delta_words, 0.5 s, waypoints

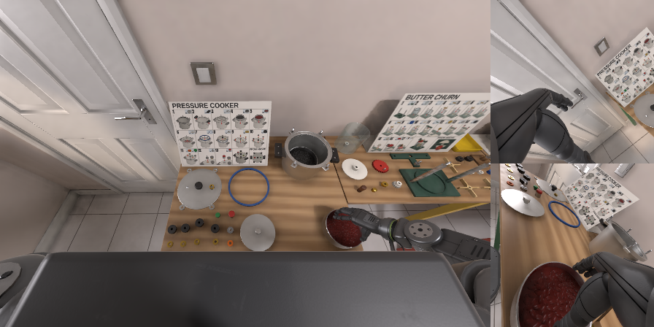R 372 620 118, -4 100 -3, -65 0 76, 81, tips 13 -14 102, 18 90 104, 3 93 103, -10 93 101, -23 90 85. L -442 151 183, 0 100 0, 0 0 -100, 81, tips 13 11 103, 20 -89 104, 5 -90 105, -9 -33 56, -18 -32 50. Base. Head 0 58. Camera 695, 0 85 53, 100 0 0

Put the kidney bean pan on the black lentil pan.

R left 2 down 20 away 1t500500500i500503499m500500500r500500500l500501499 L right 0t500500500i500500500m500500500r500500500l500500500 B500500500
